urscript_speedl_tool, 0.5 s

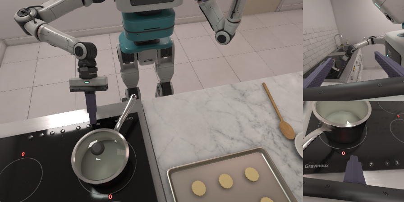R -218 641 368, 3 77 -64, -100 0 -5, 0. L 170 335 763, -90 7 -44, -44 3 90, 128. Camera 699, 1 81 58, 100 -1 0

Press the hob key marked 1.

speedl(in_tool([0.032, 0.176, 0.011, -0.19, 0.03, 0.22]), a=5) # right
rq_move(255) # right
speedl(in_tool([0.000, 0.000, 0.000, 0.00, 0.00, 0.00]), a=5) # left
rq_move(0) # left
